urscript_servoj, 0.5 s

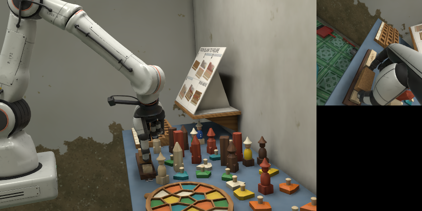R joints 21 14 119 21 73 -147, 482 -31 70, 1 -1 -100, 18 98 -1, 41, tips 23 24 176, 22 108 178, 9 64 89, -14 61 79, -31 60 72. Torso joints 461. Base. Camera 206 -1208 433, 27 95 -17, 96 -29 -8
servoj([0.3745, 0.2407, 2.0852, 0.3740, 1.2707, -2.5634])
rq_move(178)
set_thumb([0.023, 0.024, 0.176])
set_index([0.022, 0.108, 0.178])
set_middle([0.009, 0.064, 0.089])
set_ring([-0.014, 0.061, 0.079])
set_little([-0.031, 0.060, 0.072])
set_torso([0.461])
set_base([0.000, 0.000, 0.0000])

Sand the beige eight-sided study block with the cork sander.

servoj([0.3603, 0.2413, 2.0917, 0.3880, 1.2543, -2.5545])
rq_move(206)
set_thumb([0.026, 0.061, 0.168])
set_index([0.026, 0.072, 0.169])
set_little([-0.030, 0.059, 0.073])
set_base([0.000, 0.000, -0.0001])
